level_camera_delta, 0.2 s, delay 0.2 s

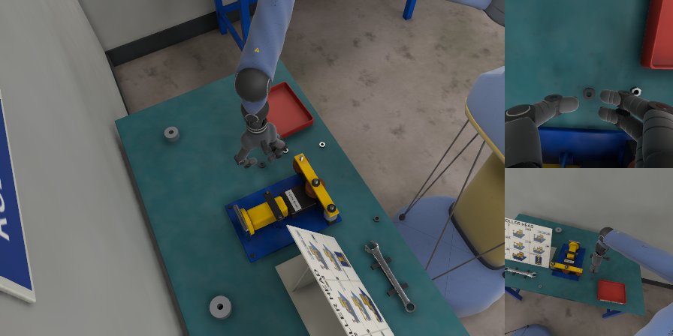R -67 1148 707, 0 100 0, 91 0 41, 31, tips 0 -27 159, 15 26 160, -15 26 160. Base. Camera 1182, -7 86 51, 100 8 0

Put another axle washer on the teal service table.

R518414484500511500501t500500500i500500500m500500500 B500500500
